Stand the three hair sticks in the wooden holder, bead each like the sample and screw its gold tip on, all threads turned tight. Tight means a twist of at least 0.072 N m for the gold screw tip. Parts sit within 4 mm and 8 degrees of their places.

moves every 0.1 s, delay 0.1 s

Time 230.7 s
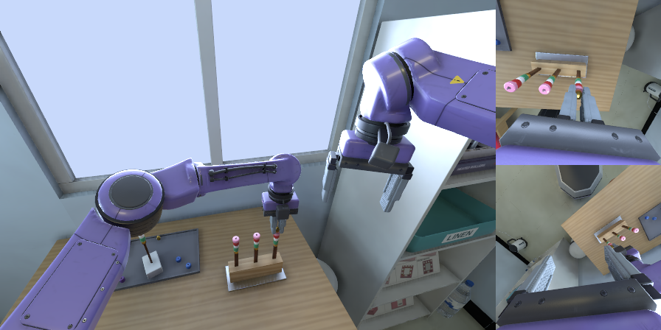C531 R552564323500600500403500524094e597529255 L524623358500600500600500490013e453557313

L500500500500569499500
L500500500500550499500
L500500500500529499500
hold
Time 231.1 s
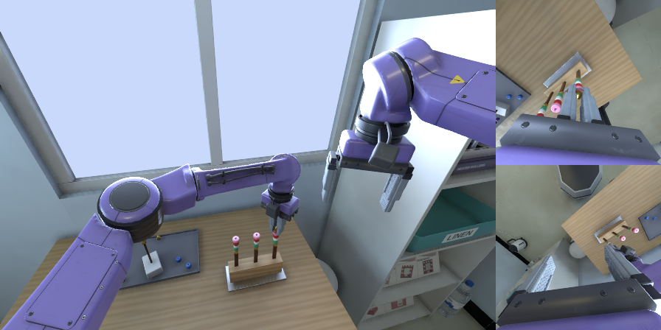C531 R552564323500600500403500524094e597529255 L523623358500600500571500429013e452562315

hold
hold
hold
L500499500500498500510
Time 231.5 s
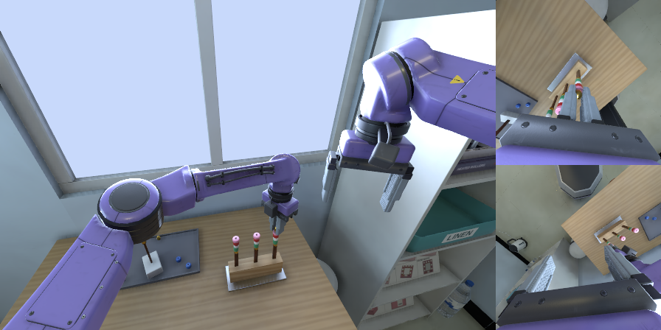C531 R552564323500600500403500524094e597529255 L523623358500600500566500425013e452562315

L500499499500493500509
L500499499500474500500e501496499
L500500499500455500500
L500500500500439500500
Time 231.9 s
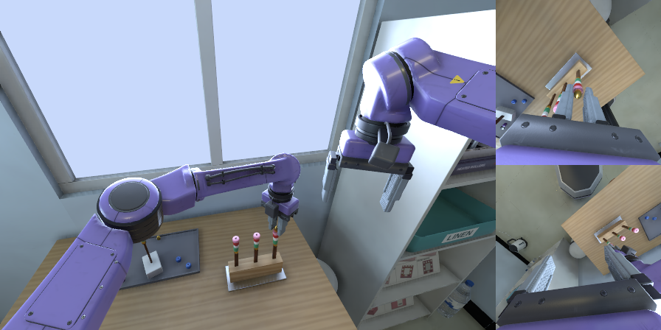C531 R552564323500600500403500524094e597529255 L523622358500600500581500441022e452561315

L500500500500432500500
L501500500500429500500e506484494
L501499500500428500500
L500499500500428500500
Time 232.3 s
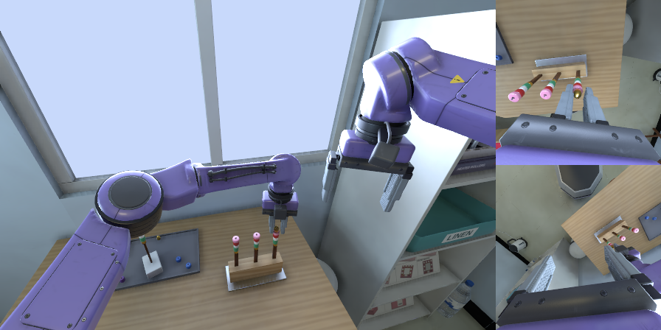C531 R552564323500600500403500524094e597529255 L524623358500600500599500512022e454556313

L500500500500428500500
L500500500500428500500
L500499500500428500500e510485491
L500499500499428500500
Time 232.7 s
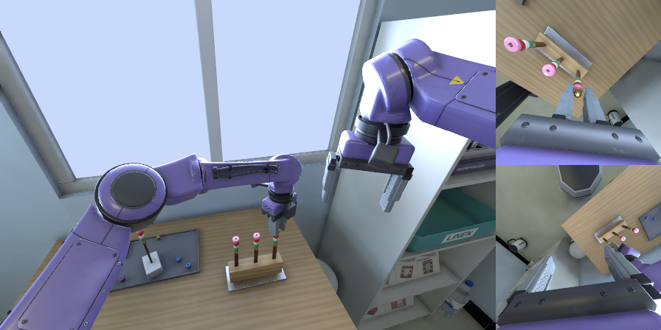C531 R552564323500600500403500524094e597529255 L524623358500600500554500584022e457550310

L500499500499428500500
L500500500499428500500
L500500500500428500500
L500500500500428501500e514488489
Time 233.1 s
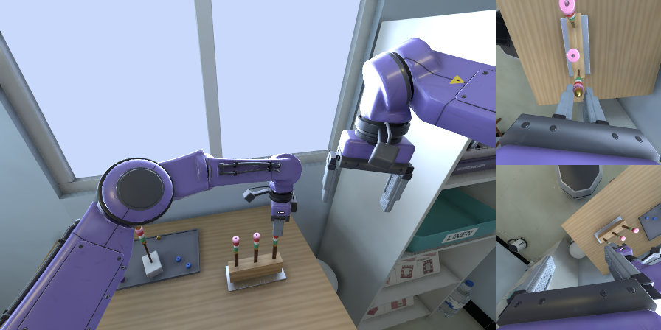C531 R552564323500600500403500524094e597529255 L524623358500600500488501599022e461545306

L500499500500429501500
L500499500500429500500
L500500500500429500500
L500500499500428500500
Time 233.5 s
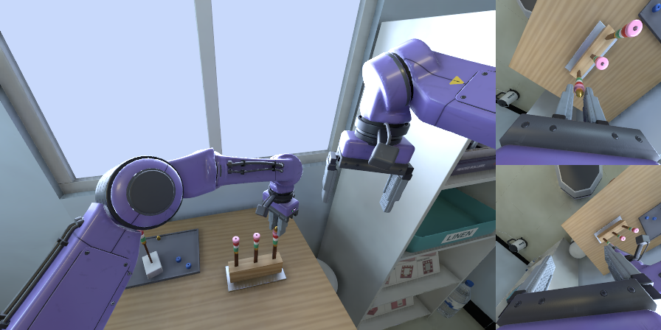C531 R552564323500600500403500524094e597529255 L524623358500600500422500562022e466542303

L500500500499428500500
L500499500500428500500
L500500500500428500500e515496489
L500500500500428500500
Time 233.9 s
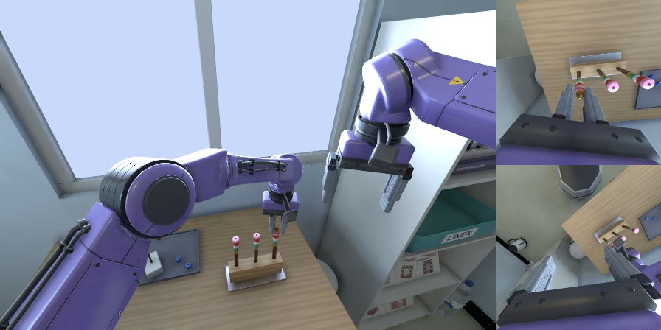C531 R552564323500600500403500524094e597529255 L523623358500600500401500488022e472540298

L500500500500432500500
L500500500500450500500
L500499500500471500500
hold
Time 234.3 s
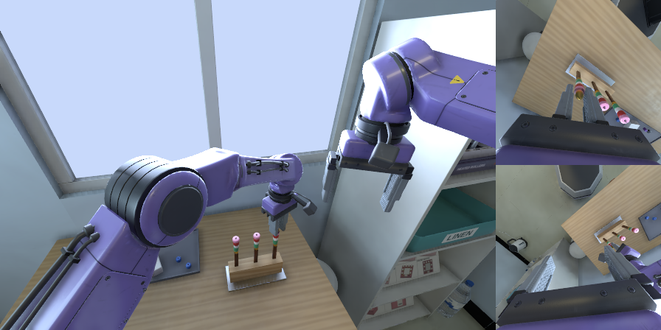C531 R552564323500600500403500524094e597529255 L524623358500600500425500434022e475539296

L499500500500497500478
L499500500
hold
hold
L500500500500503500500
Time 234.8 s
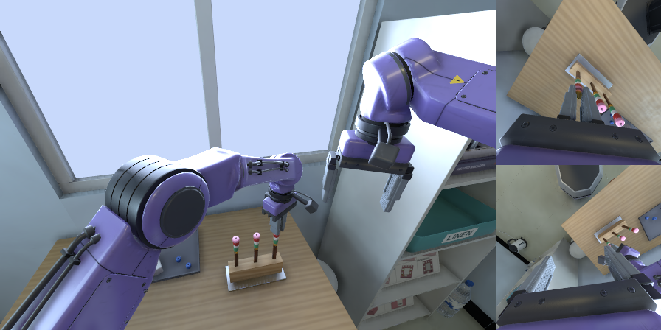C531 R552564323500600500403500524094e597529255 L524622358500600500427500432013e475539296

L500500500500522500500
L500500500500543500500
L500500500500561500500
L500500500500568500500
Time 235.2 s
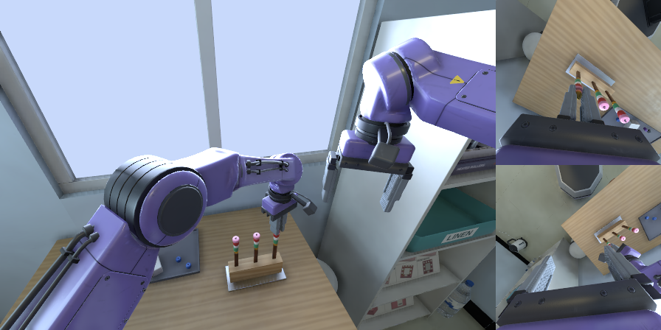C531 R552564323500600500403500524094e597529255 L523623358500600500412500453013e473539297

L500500500500571500500
L500500500500572500500
L500500500500572499500e481508514
L500500500500572499500
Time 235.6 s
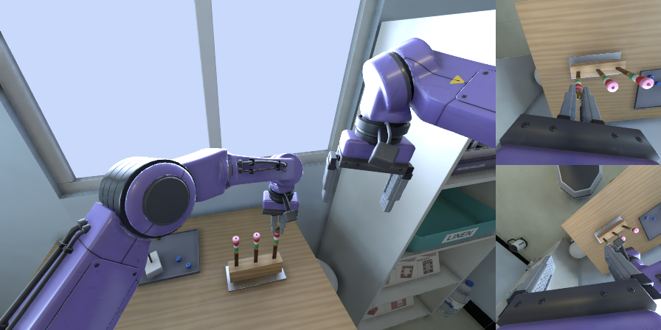C531 R552564323500600500403500524094e597529255 L523623358499600500404500527013e468541301

L500500500500572499500
L500500500500572499500
L500500500500573500500e483513514
L500500500500573500500
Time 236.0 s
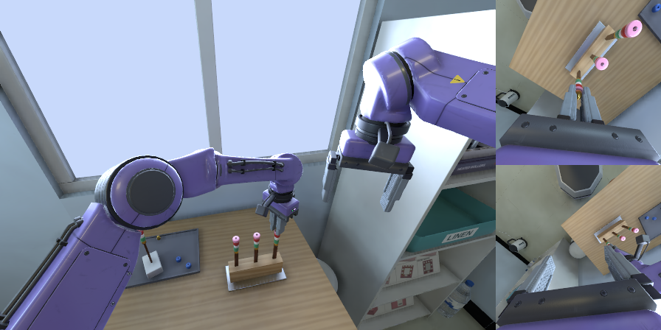C531 R552564323500600500403500524094e597529255 L523622358500600500452500587013e463544305

L500500500500572500500
L500500500500572499500
L500500500500572499500
L500500500500572499500e487516511
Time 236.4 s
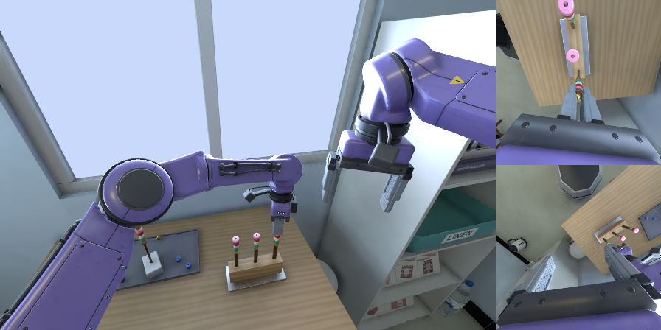C531 R552564323500600500403500524094e597529255 L523623358500600500528500596013e459548309

L500500500500572500500
L500500500500572500500
L500500500500572499500
L500500500500573499500e490518508
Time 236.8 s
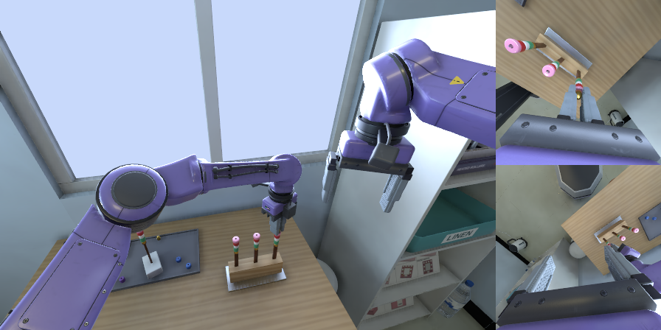C531 R552564323500600500403500524094e597529255 L524623358499600500588501548013e455554312

L500500500500573499500
L500500500500573499500
L500500500500572499500e493519507
L500500500500568499500
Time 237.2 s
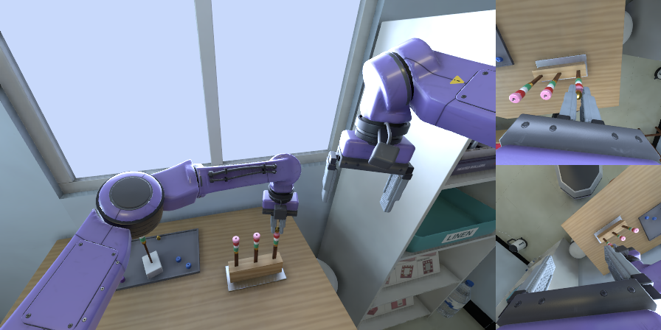C531 R552564323500600500403500524094e597529255 L524623358500600499596500471013e453559314

L500500500500550499500
L500500500500529500500
hold
hold
